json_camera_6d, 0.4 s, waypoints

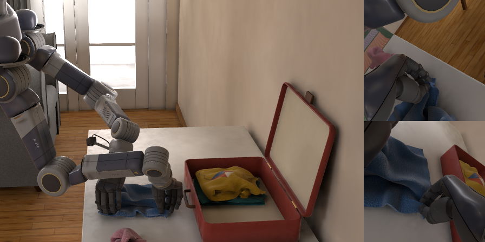R -59 263 1696, -2 94 35, 25 -34 91, 0, tips 15 43 122, 18 58 125, 4 58 125, -12 52 121, -28 54 110. L -224 258 1698, -2 94 35, 30 -32 90, 0, tips 14 -44 121, 24 -56 125, 4 -58 125, -13 -53 122, -27 -53 109. Base. Camera 858, 2 -94 -35
{"right": {"position": [-0.059, 0.263, 1.696], "rotation": [-0.968, -0.104, 0.227, 0.249, -0.338, 0.908], "gripper": 0.000, "thumb": [0.015, 0.043, 0.122], "index": [0.018, 0.058, 0.125], "middle": [0.004, 0.058, 0.125], "ring": [-0.012, 0.052, 0.121], "little": [-0.028, 0.054, 0.110]}, "left": {"position": [-0.224, 0.258, 1.698], "rotation": [-0.954, -0.125, 0.272, 0.299, -0.324, 0.898], "gripper": 0.000, "thumb": [0.014, -0.044, 0.121], "index": [0.024, -0.056, 0.125], "middle": [0.004, -0.058, 0.125], "ring": [-0.013, -0.053, 0.122], "little": [-0.027, -0.053, 0.109]}, "base": [0.000, 0.000, 0.000]}

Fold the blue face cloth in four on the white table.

{"right": {"position": [-0.058, 0.255, 1.695], "rotation": [-0.973, -0.101, 0.207, 0.229, -0.338, 0.913], "gripper": 0.000, "thumb": [0.020, 0.072, 0.106], "index": [0.020, 0.037, 0.117], "middle": [0.005, 0.047, 0.120], "ring": [-0.012, 0.051, 0.121], "little": [-0.028, 0.054, 0.110]}, "left": {"position": [-0.224, 0.250, 1.696], "rotation": [-0.960, -0.122, 0.251, 0.277, -0.330, 0.902], "gripper": 0.000, "thumb": [0.020, -0.074, 0.106], "index": [0.019, -0.037, 0.117], "middle": [0.005, -0.046, 0.120], "ring": [-0.012, -0.051, 0.122], "little": [-0.027, -0.053, 0.109]}, "base": [0.000, 0.000, 0.000]}
